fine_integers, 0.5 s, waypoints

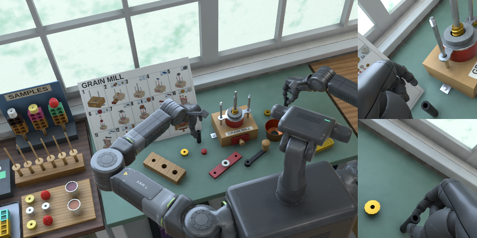R 586 -294 63, -2 20 -98, 100 8 0, 4, tips 15 35 124, 15 61 125, 7 45 63, -10 42 57, -22 42 51. L 542 87 95, -11 -18 -98, -86 50 0, 46, tips 15 -5 124, 15 -88 125, 6 -43 74, -10 -41 66, -21 -40 59. Base. Camera -461 348 1387, 63 -12 -77, -27 -96 -7
58641,-29385,6347,-20185,-21962,-2099,356,1516,3463,12403,1544,6111,12500,660,4527,6308,-1005,4179,5654,-2185,4197,5123,54226,8698,9543,14715,-25572,1531,4562,1516,-515,12424,1502,-8804,12529,614,-4350,7393,-967,-4056,6632,-2099,-3951,5927,0,0,0

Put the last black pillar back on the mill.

58588,-29382,6732,-20180,-21963,-2110,44,1608,4610,12032,1675,4932,12123,653,4475,6368,-1039,4157,5687,-2146,4190,5110,54177,8591,9417,14775,-25615,1492,4486,1513,-670,12425,1504,-8663,12529,616,-4324,7384,-971,-4054,6583,-2076,-3947,5922,15,-13,4
